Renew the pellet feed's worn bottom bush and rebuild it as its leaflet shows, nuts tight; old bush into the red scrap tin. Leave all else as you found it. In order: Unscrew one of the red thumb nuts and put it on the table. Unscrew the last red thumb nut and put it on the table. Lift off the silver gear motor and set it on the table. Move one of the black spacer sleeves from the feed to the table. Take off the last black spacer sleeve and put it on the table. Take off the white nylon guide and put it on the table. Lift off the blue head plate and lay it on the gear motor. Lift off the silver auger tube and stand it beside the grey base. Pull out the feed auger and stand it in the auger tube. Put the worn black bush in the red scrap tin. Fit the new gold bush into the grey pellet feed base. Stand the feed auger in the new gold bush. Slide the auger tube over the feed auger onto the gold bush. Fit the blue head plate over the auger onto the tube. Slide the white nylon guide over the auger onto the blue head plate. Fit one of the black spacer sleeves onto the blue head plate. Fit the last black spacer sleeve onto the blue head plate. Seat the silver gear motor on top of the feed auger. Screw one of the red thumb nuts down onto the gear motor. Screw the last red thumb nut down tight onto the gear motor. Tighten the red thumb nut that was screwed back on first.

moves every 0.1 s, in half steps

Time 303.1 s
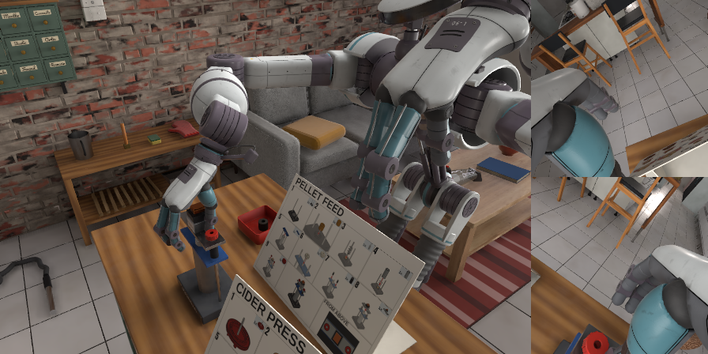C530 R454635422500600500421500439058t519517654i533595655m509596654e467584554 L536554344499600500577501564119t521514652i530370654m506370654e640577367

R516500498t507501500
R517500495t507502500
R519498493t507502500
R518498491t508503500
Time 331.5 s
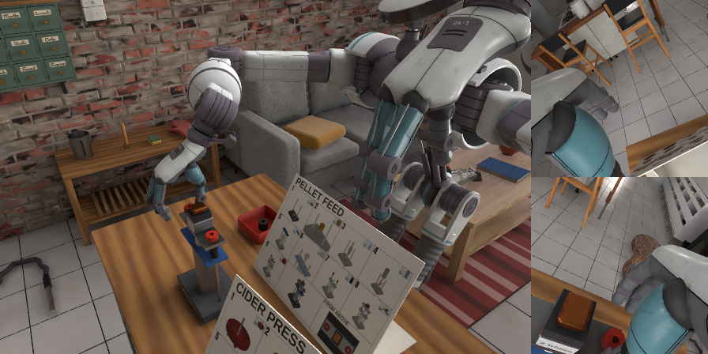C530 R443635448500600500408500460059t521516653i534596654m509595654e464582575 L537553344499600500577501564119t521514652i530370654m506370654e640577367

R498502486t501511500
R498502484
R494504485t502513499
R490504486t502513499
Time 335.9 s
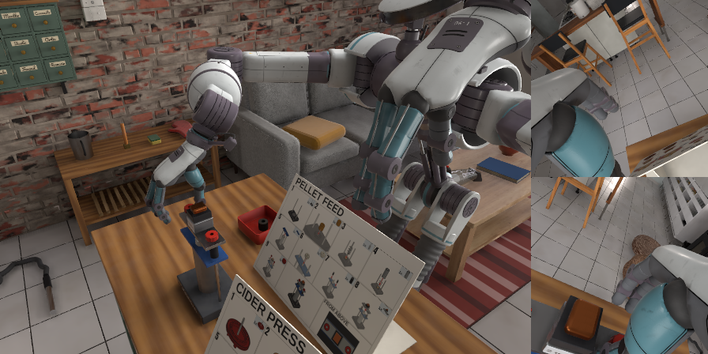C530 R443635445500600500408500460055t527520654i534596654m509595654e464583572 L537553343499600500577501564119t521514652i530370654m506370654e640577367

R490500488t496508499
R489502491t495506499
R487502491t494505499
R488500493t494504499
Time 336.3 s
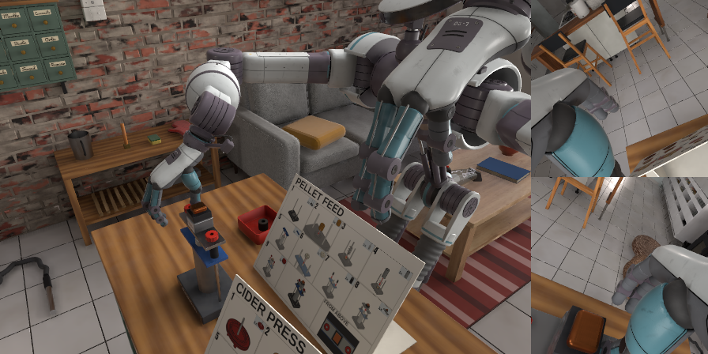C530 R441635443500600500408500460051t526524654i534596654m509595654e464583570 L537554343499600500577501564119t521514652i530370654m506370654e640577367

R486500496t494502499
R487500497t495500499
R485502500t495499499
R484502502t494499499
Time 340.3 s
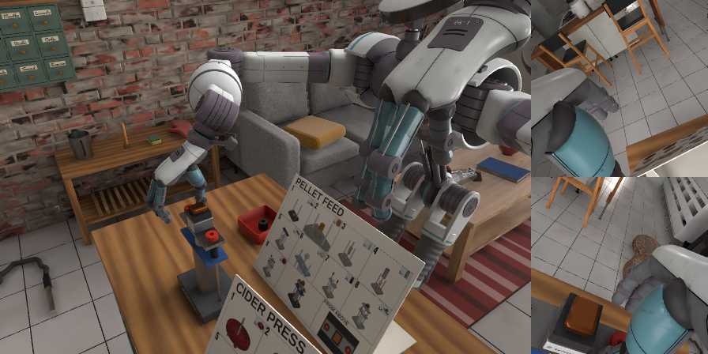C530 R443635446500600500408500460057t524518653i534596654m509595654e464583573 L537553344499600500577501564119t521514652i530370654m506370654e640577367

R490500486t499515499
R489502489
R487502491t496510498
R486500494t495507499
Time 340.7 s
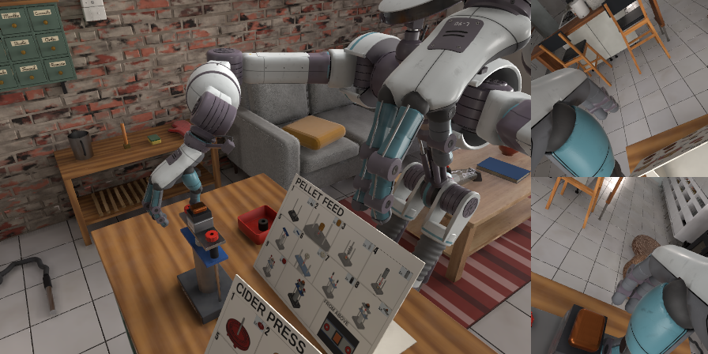C530 R442635443500600500408500461047t525528653i534596654m509595654e464583570 L537554343499600500577501564119t521514652i530370654m506370654e640577367

R486500496t494503499
R486500496t493500500
R487502497t493498500
R485502500t494496500
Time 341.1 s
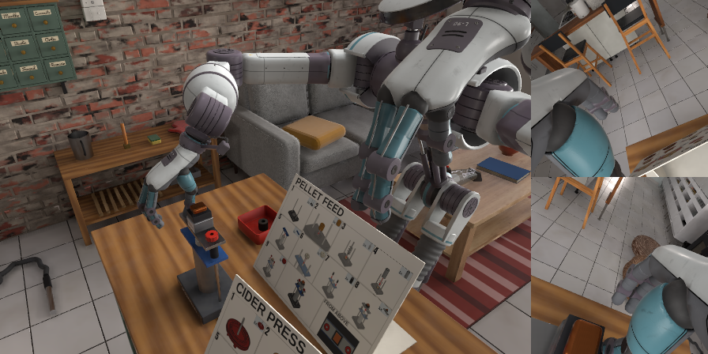C530 R439635442500600500408500461047t522528653i534596654m509595654e465583568 L537554343499600500577501564119t521514652i530370654m506370654e640577367

R484502502t494495500
R485502504t495494500
R486502508t495494500
R486500510t495493500
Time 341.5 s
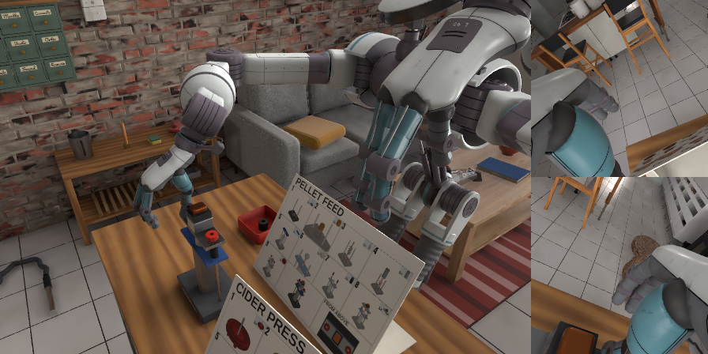C530 R436635442500600500408500461050t522525653i534596654m509595654e465583568 L537554343499600500577500564119t521514652i530370654m506370654e640577367

R487500512
R489502513t494492500
R492502517
R494502516t495492500
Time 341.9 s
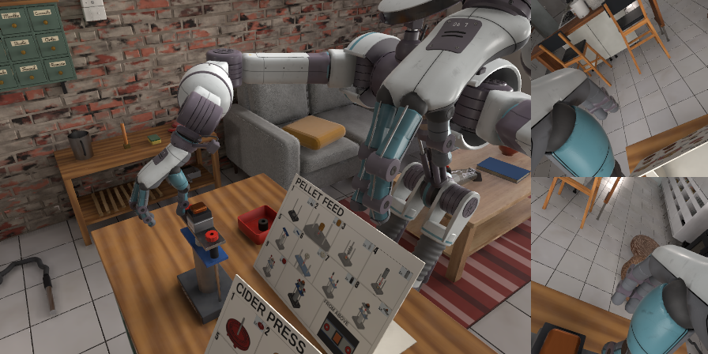C530 R434635444500600500408500461051t520524653i534596654m509595654e464584570 L536554343499600500577500564119t521514652i530370654m506370654e640577367

R499502517t495491500
R500502516t497490500
R502502516t498489500
R504502515
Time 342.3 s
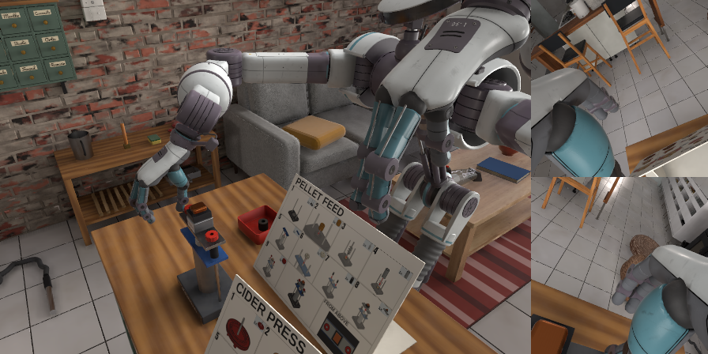C530 R433635447500600500408500461053t517522653i534596654m509595654e464584573 L536554343499600500577500564119t521514652i530370654m506370654e640577367

R508502514t500490500
R511502511t502491500
R513502511t503492501
R513500509t505493501
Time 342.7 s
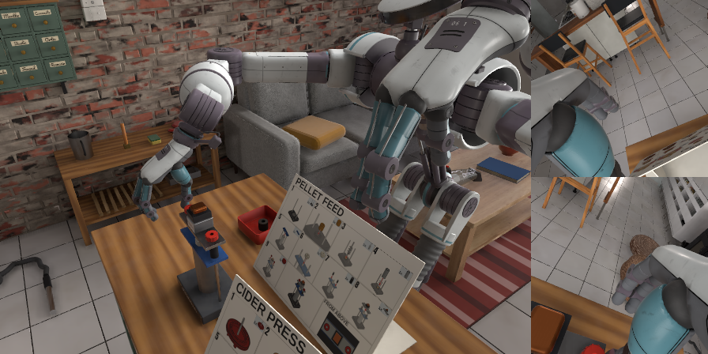C530 R435636450500600500408500460059t517516653i534596654m509595654e464584576 L536554344499600500577501564119t521514652i530370654m506370654e640577367

R514500506t505495501
R516500504t506498501
R516500504t506499501e501490502
R517500501t507501501
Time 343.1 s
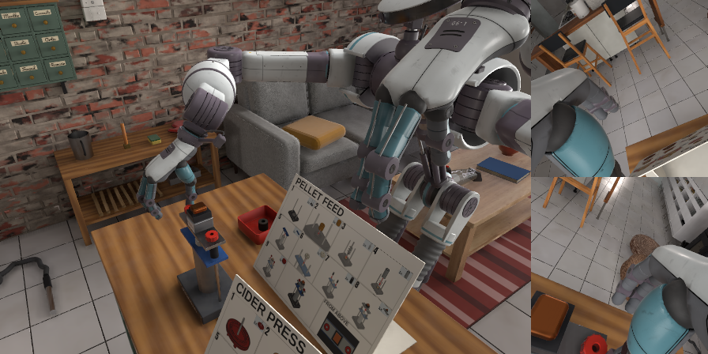C530 R437636451500600500408500460060t519515654i534596654m509595654e464583578 L536554344499600500577501564119t521514652i530370654m506370654e640577367

R518500497t506502500
R517502495t506502500
R517500493t507502500
R516500489t507503500
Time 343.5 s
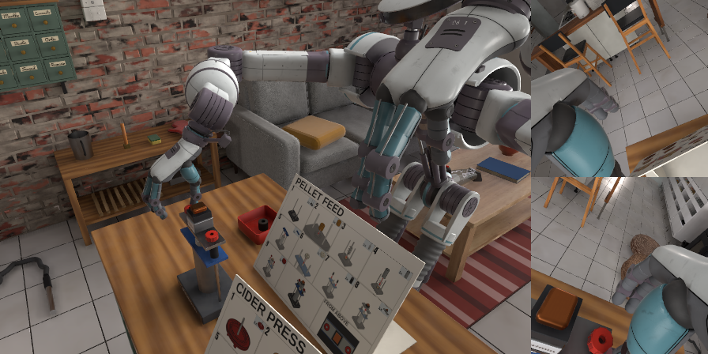C530 R440636451500600500408500460059t520516653i534596654m509595654e464583578 L536553344499600500577501564119t521514652i530370654m506370654e640577367

R513500488t507504500
R513500486t507505500
R510500485t507507500
R507500481t507508500
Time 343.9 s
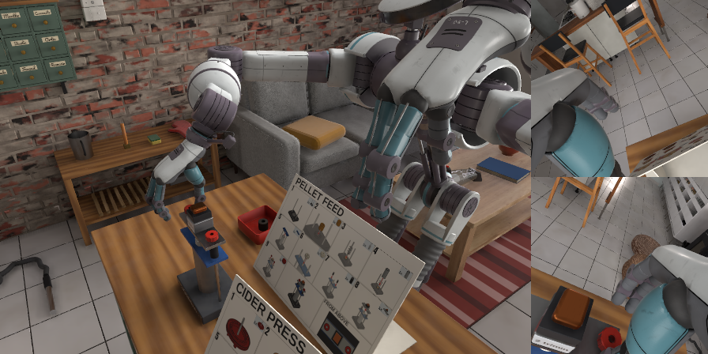C530 R442636449500600500408500460060t523515654i534596654m509595654e464583576 L537553344499600500577501564119t521514652i530370654m506370654e640577367

R503500482t505509499
R501500483t503510499
R498500486t501511499
R496500487t499510499
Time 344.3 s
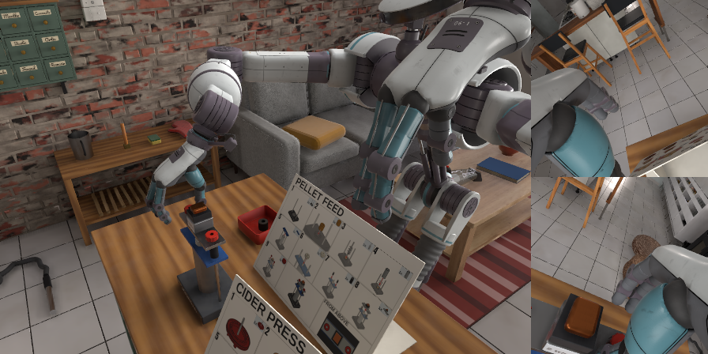C530 R443636446500600500408500460056t527518653i534596654m509595654e464582573 L537554343499600500577501564119t521514652i530370654m506370654e640577367

R492500488t498509499
R490500488t497509499
R489502489t496507500
R487502491t495506500
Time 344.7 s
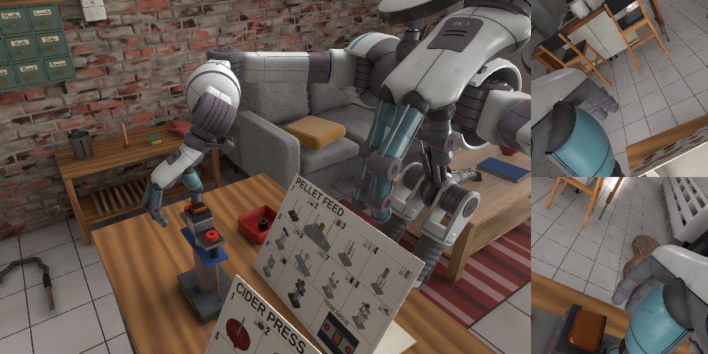C530 R442636443500600500408500461051t526523653i534596654m509595654e464583570 L537554343499600500577501564119t521514652i530370654m506370654e640577367

R488500493t494504500
R486500496t494503499
R485500498t493501499
R484502500
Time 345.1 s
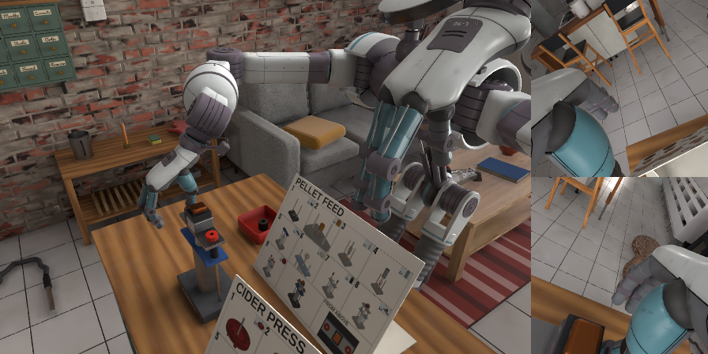C530 R439636442500600500408500461050t524525653i534596654m509595654e465583569 L537554343499600500577501564119t521514652i530370654m506370654e640577367

R484502502t494499500
R485502504t493498500
R486500508t493497500
R486500510t494496500
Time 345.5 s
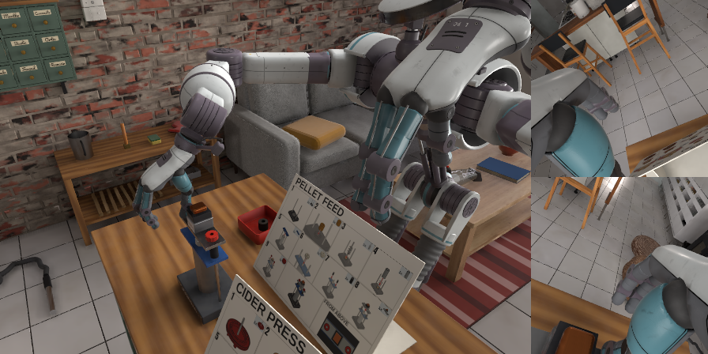C530 R436636442500600500408500461050t522525653i534596654m509595654e465583569 L537554343499600500577500564119t521514652i530370654m506370654e640577367

R487500512t494495500
R489502513t495494500
R492502515t495493500
R496502516
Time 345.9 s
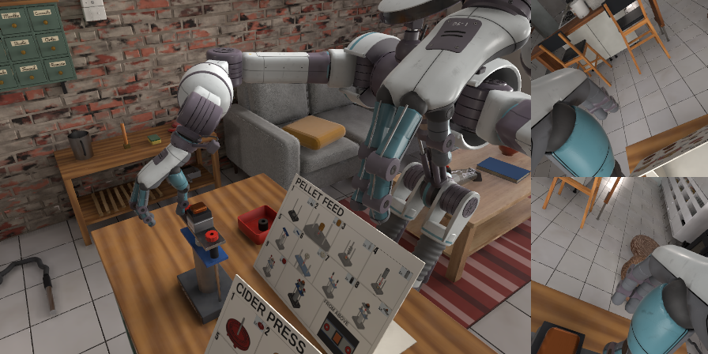C530 R434635444500600500408500461050t519524653i534596654m509595654e464583570 L536554343499600500577500564119t521514652i530370654m506370654e640577367

R498502515t497492500
R500502515t498491500
R502502516t500490500
R504502515
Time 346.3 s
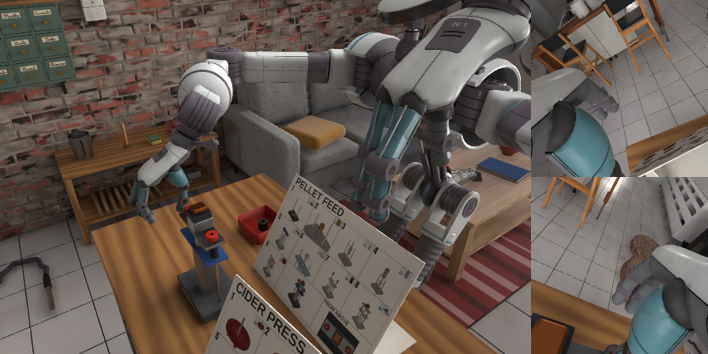C530 R433636447500600500408500461053t518522653i534596654m509595654e464583573 L536554343499600500577500564119t521514652i530370654m506370654e640577367

R508502514t501491500
R511502511t502492501
R513500509t503492501
R513500509t504493501
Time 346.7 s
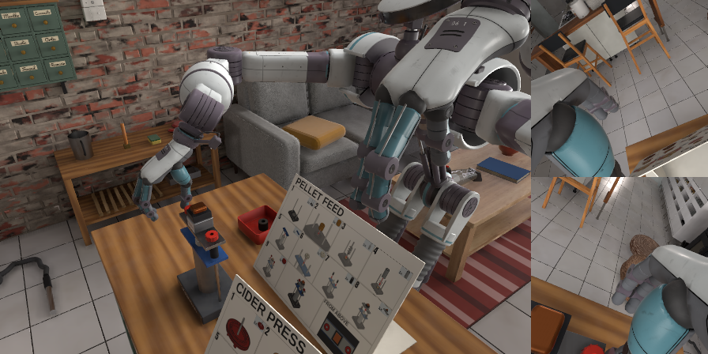C530 R435636450500600500408500460058t517517653i534596654m509595654e464583576 L536554344499600500577500564119t521514652i530370654m506370654e640577367

R514500506t505495500
R510500507t506497500
R505500511
R510500514t506499501
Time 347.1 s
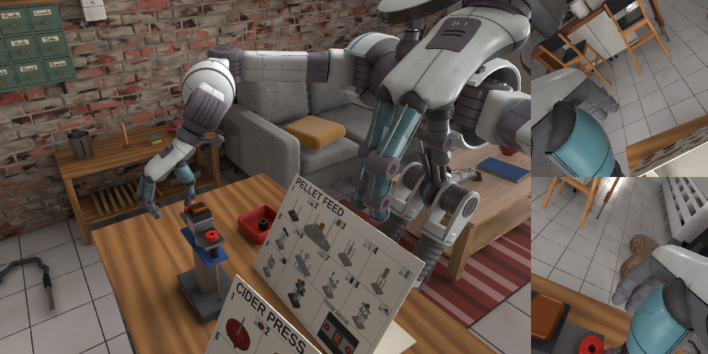C530 R436636452500600500408500460059t522515653i534596654m509595654e464583578 L536554343499600500577501564119t521514652i530370654m506370654e640577367

R523500514t504500501
R532500510t503502500
R533500499t499504500
R527500492500494500500t497504499
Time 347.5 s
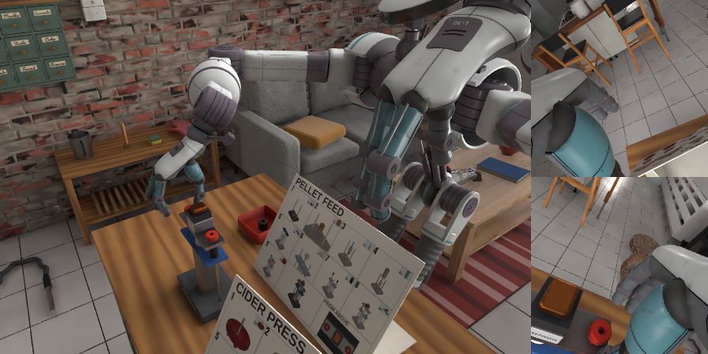C530 R442636453500600500408500460057t524518654i534596654m509595654e464583580 L537553344499600500577501564119t521514652i530370654m506370654e640577367

R516502491500480500500
R507502496500470500500
R506500498500466500500
R506498498500472500500
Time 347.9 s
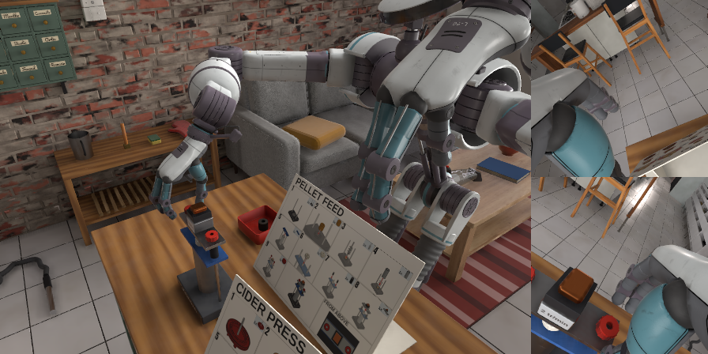C530 R444636452499600500419499442055t522520653i534596654m509595654e464584583 L536554343499600500577501564119t521514652i530370654m506370654e640577367

hold
hold
hold
hold
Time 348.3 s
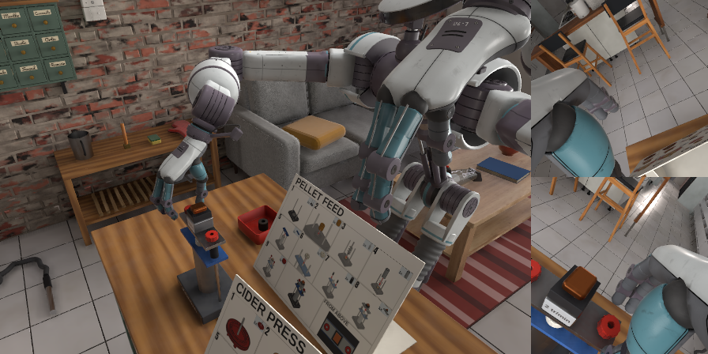C530 R445636451499600500420499439055t522520653i534596654m509595654e464584584 L537554343499600500577501564119t521514652i530370654m506370654e640577367

R502500499499486498500
R506500498499472498500
R508502498500464500500
R507500496500464500500
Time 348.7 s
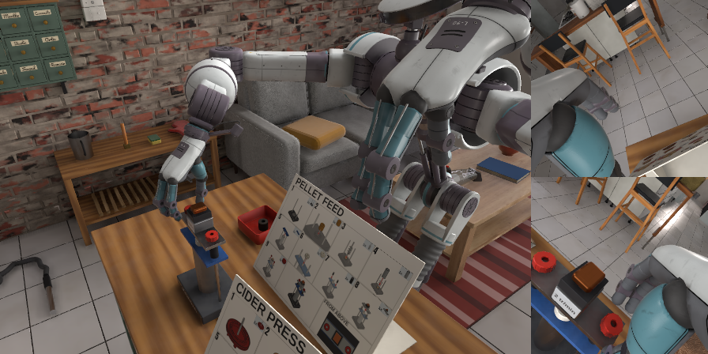C530 R446636451500600500434500425055t522520653i534596654m509595654e464585586 L537553344499600500577501564119t521514652i530370654m506370654e640577367

R507500496500464500500
R507500496500466500500
R508502498500472500500
R504502499499480498500
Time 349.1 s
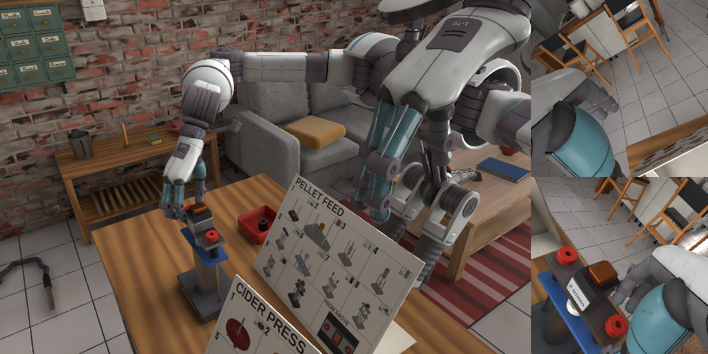C530 R447636450499600500452500412055t522520653i534596654m509595654e464586588 L537554343499600500577501564119t521514652i530370654m506370654e640577367

R502500499499488498500
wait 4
R502500499
hold
R504500499
hold
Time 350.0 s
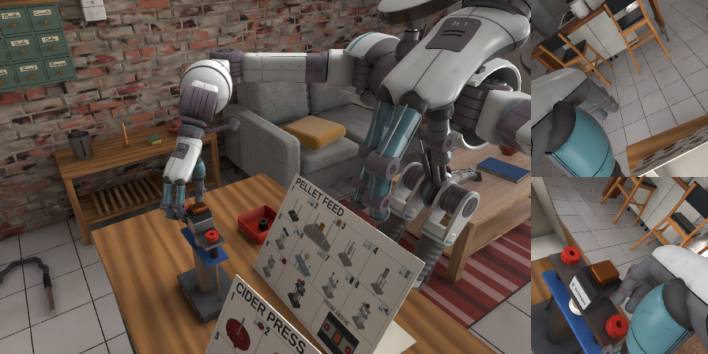C530 R447636450500600500455500411055t522520653i533596654m509595654e464587588 L536554343499600500577501564119t521514652i530370654m506370654e640577367

hold
Ri500499501
Rt500501500i500500501m500499500
Rt500505500m500496500
Ri500500499
Rm500496500
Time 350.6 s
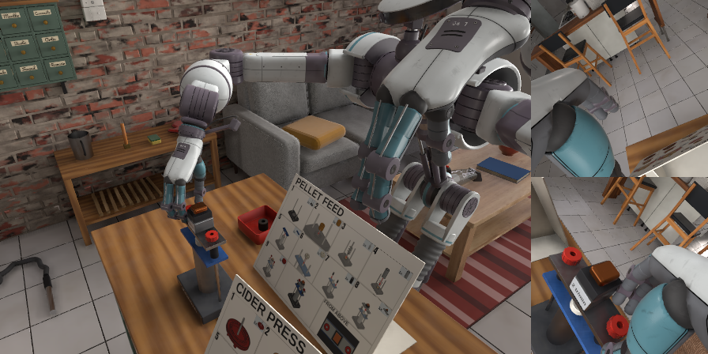C530 R448636450500600500455500411050t522524653i533596655m509592654e464587588 L536554343499600500577501564119t521514652i530370654m506370654e640577367

Rt500503500m500496500
Rt500503500m500496500
R500500500m500496500
Rt500503500m500496500
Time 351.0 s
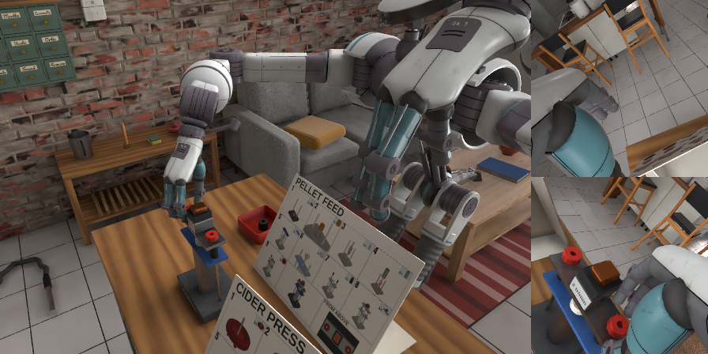C530 R448636450500600500455500411044t522527653i533596654m509587654e464587588 L536554343499600500577501564119t521514652i530370654m506370654e640577367

Rt499503500m500496500
Rm500496500
Rt500503500m500496500
Rt500503500m500496500
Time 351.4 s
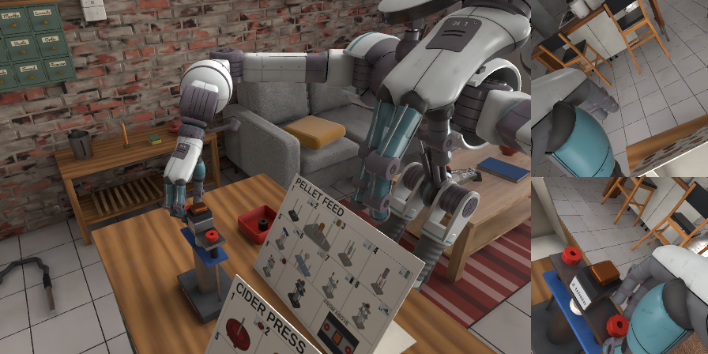C530 R448636450500600500455500411039t521530653i533596654m509582654e464587588 L537554343499600500577501564119t521514652i530370654m506370654e640577367

Rt500503500m500496500
Rt500503500m500496500
Rt500503500m500496500
Rt500503500m500496500
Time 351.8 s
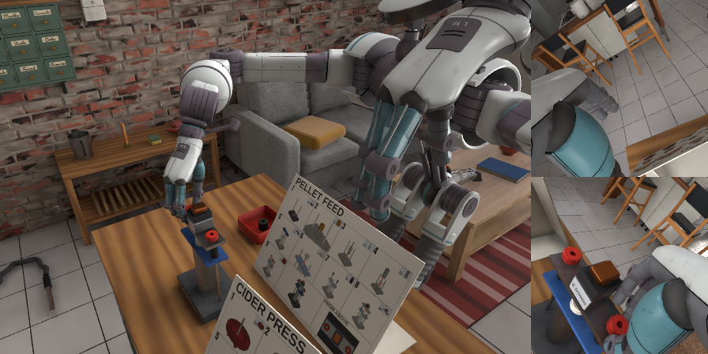C530 R448636450500600500455500411032t522534653i533596654m509577655e464587588 L536554343499600500577501564119t521514652i530370654m506370654e640577367

Rt500503500m500501500
Rt500503500
Rt500504499i500498500m500497499
Rt501515496i500492500m499490497
Rt503526491i499485498m499485494
Rt503529490i499485498m499485494
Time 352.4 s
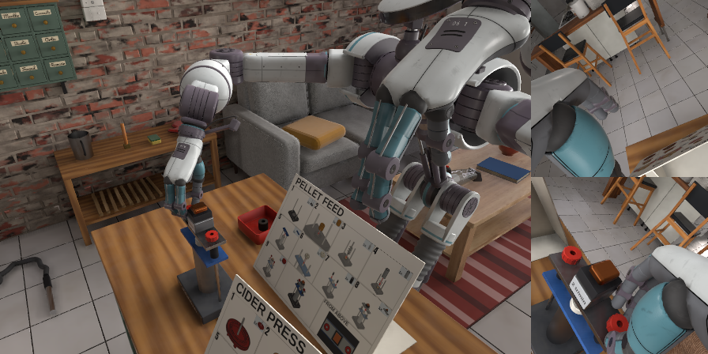C530 R448636450500600500455500411022t523538652i532586653m509576654e464587588 L536554344499600500577501564119t521514652i530370654m506370654e640577367

R501500498500500500500t502530489i500490498m499483493
R499498496500508500500i500495499
R499498496500516500500i500497499m499481492
R499498496500528500500e500484492
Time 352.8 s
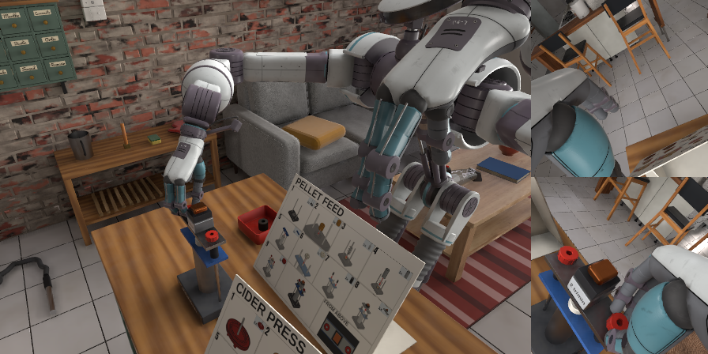C530 R448636451500600500448500414018t523539652i532580652m509576654e464587588 L537553344499600500577501564119t521514652i530370654m506370654e640577367

R499498496500540500500
R501500496500546500500
R501500496500548500500
R499498496500546500500
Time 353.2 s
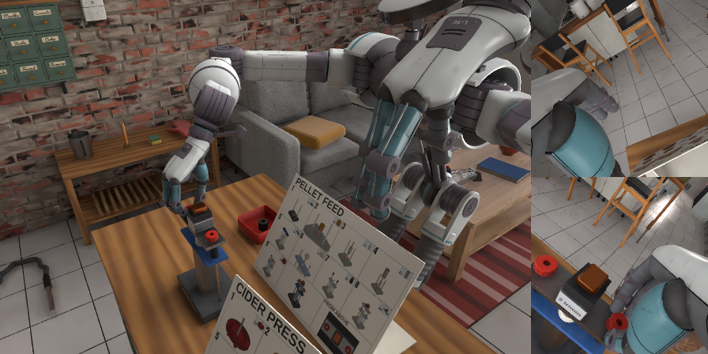C530 R448636451501600500424500435018t523539652i532580652m509576655e464584585 L537553344499600500577501564119t521514652i530370654m506370654e640577367

R498498494501546502500
R499500496501546502500
R499500496500548500500
R498500494500548500500
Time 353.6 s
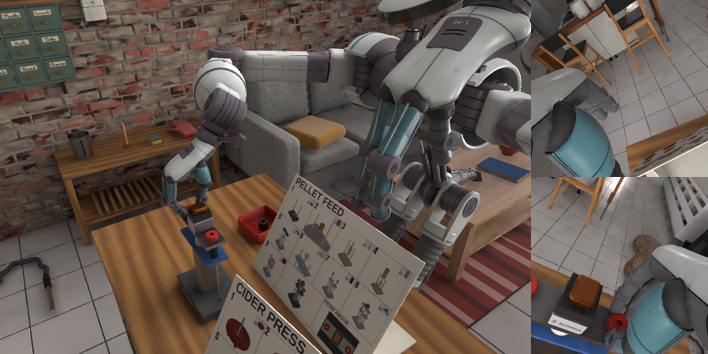C530 R448636451500600499407500464018t523539652i532580652m509576655e464583578 L537553344499600500577501564119t521514652i530370654m506370654e640577367

R498500494502548499500
R497500497502546499500
R497500497502546501500
R497500497501546502500
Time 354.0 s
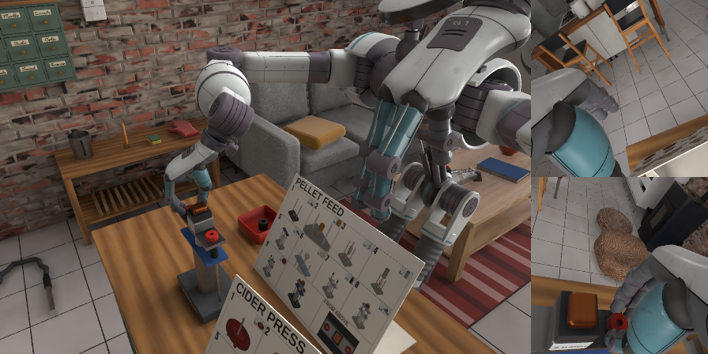C530 R448636451500600500400500496018t522539652i532580652m509576655e465582568 L537553344499600500577501564119t521514652i530370654m506370654e640577367

R497500497500546500500
R497500497500536500500
R495500497502526499500
hold
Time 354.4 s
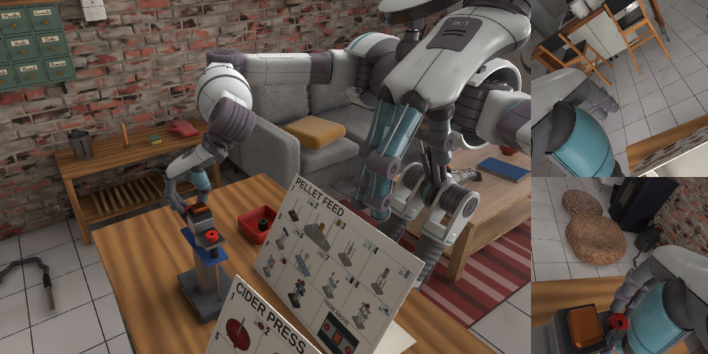C530 R448636450500600500402500518018t522539652i532580652m510576655e466582561 L537553344499600500577501564119t521514652i530370654m506370654e640577367

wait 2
Rt501521493i500499500m499485494
Rt500507498m500495498
Rt500499500i500501500m499500500
R498500499m500501500
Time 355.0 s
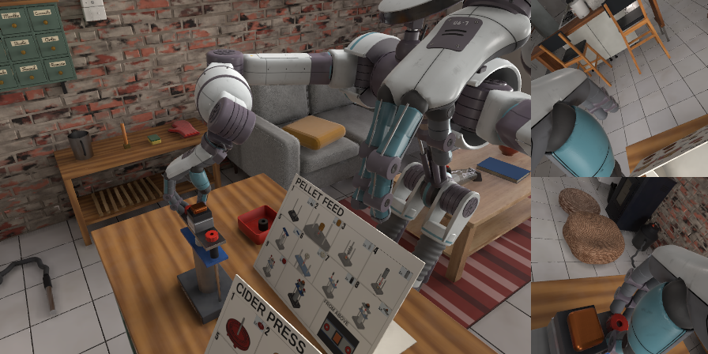C530 R448636450500600500402500519021t521537653i532580652m510577655e466582560 L537553344499600500577501564119t521514652i530370654m506370654e640577367

Ri500502500
Rt500501500i500502500m500501500
Rt501499499i500503500m500503499
Rt501493499i500508501m500509499
Rt500491500i501509502m500512499
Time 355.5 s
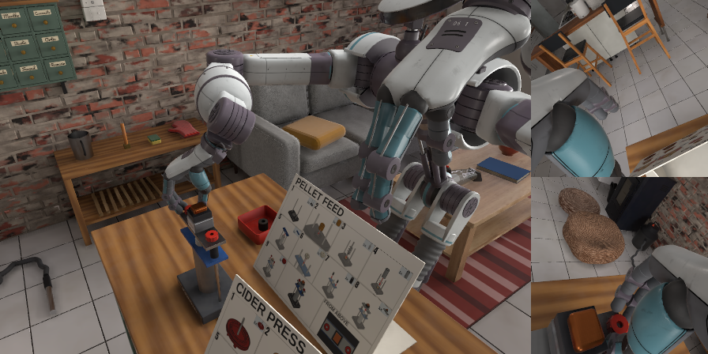C530 R448636450500600500402500519028t522534652i532584652m509581654e466582560 L537554343499600500577501564119t521514652i530370654m506370654e640577367

Rt500493501i501508502m500507500
Rt500498501
R500500500500488500500t500500501i500501501
R499500498500474500500i500499500
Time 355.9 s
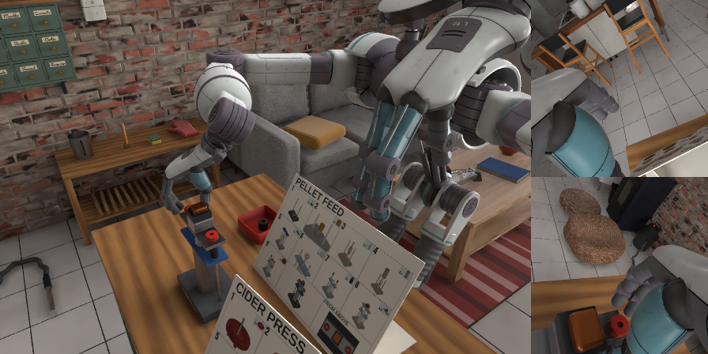C530 R448636450500600500401500516042t522528653i533592654m509588654e466582560 L537554343499600500577501564119t521514652i530370654m506370654e640577367

R500500500500454500500i500498500
R501500502500436500500i500498500
R501498502498426501500i500498500
R501498502498424501500i500497500
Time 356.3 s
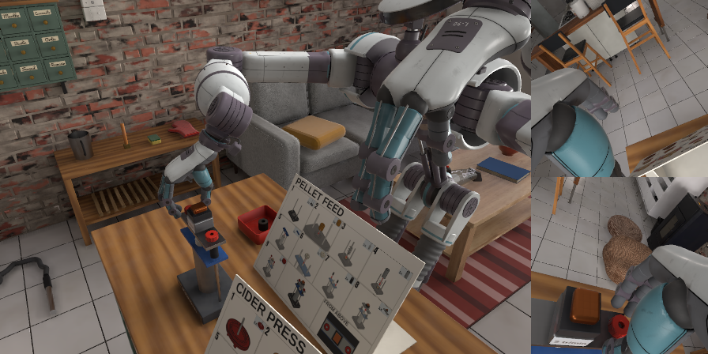C530 R448636450500600501403500475041t522528654i533590654m509588654e464582572 L537554343499600500577501564119t521514652i530370654m506370654e640577367

R501498502498424499500
R499500502498426499500
R498500501498426499500
R500500500498428499500
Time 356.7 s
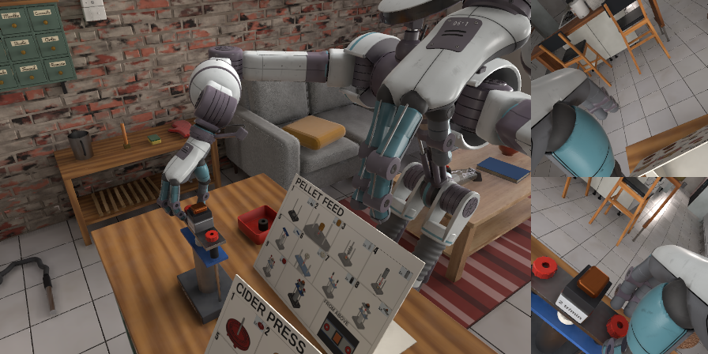C530 R448636450499600501430500429039t522528654i533588654m509588654e464585584 L537554343499600500577501564119t521514652i530370654m506370654e640577367

R500498500498442499500e502508529
R500500500498460499500
R500500500499480498500
hold
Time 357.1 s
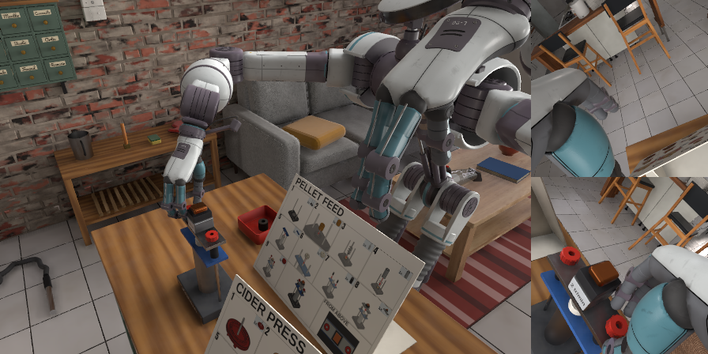C530 R447636450499600500454500411040t522528654i533588654m509588654e464586588 L536554344499600500577501564119t521514652i530370654m506370654e640577367

R502500499i501500500
hold
Rt500502499i501499500m500499500
Rt500506499i500496500m500495500
Rt500505500
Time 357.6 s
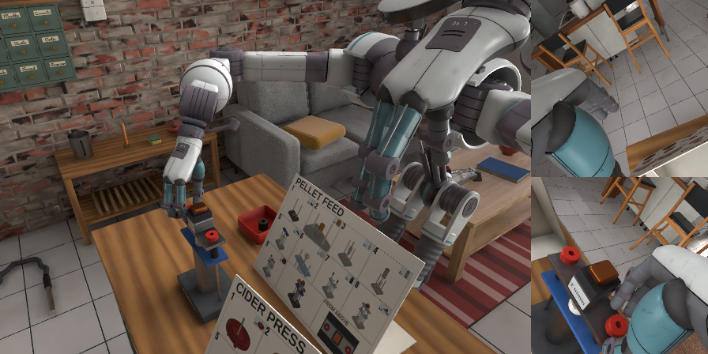C530 R447636450500600500455500411036t522530653i533587654m509587654e464586588 L536554343499600500577501564119t521514652i530370654m506370654e640577367

Ri500496500m500495500
Rt500503500i501496500m500495500
Rt500504500i501496500m500495500
Ri500496500m500495500
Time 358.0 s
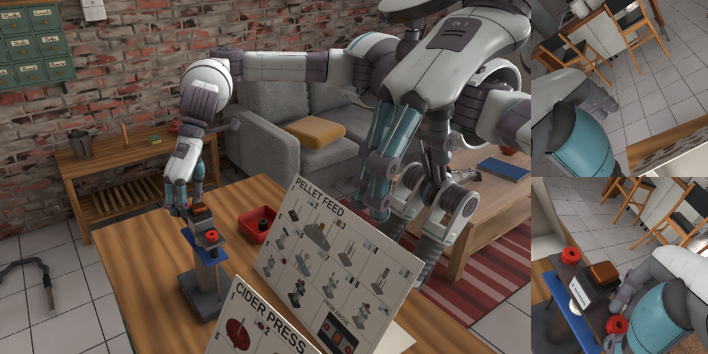C530 R447636450500600500455500411025t522534653i534581654m509580654e464586588 L537554343499600500577501564119t521514652i530370654m506370654e640577367

Rt500499500i500496500m500495500
Ri500496500m500495500
Ri500496500m499500500
Ri500496500m500501500
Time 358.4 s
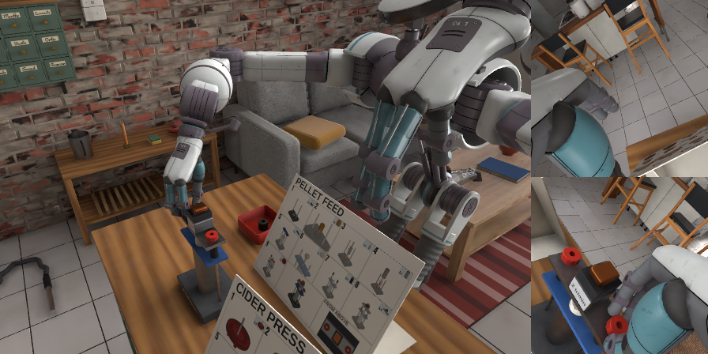C530 R447636450500600500455500411023t522533653i533576654m509577655e464586588 L537554343499600500577501564119t521514652i530370654m506370654e640577367

Ri500495500
Rt500507499i500498499m500496499
Rt501517496i499494498m499491497
Ri499494497
R500500500500506500500t502517495i498493497m499491496
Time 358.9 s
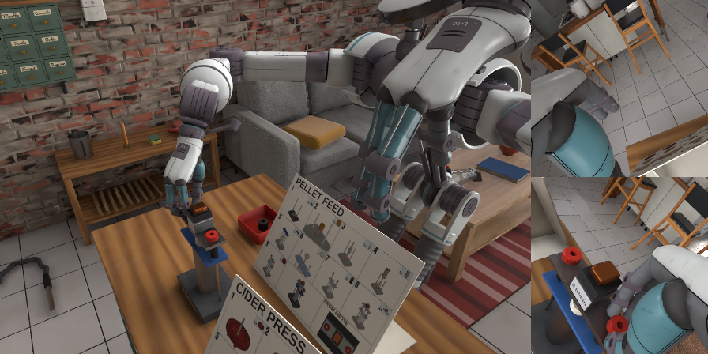C530 R448636450500600500455500411019t521536653i534574654m509576655e464586588 L537554343499600500577501564119t521514652i530370654m506370654e640577367

R498500501500516500500t502519495i498491497m500490496
R498500501500530500500t502521494m500489495
R498500501500540500500
R500500500500546500500
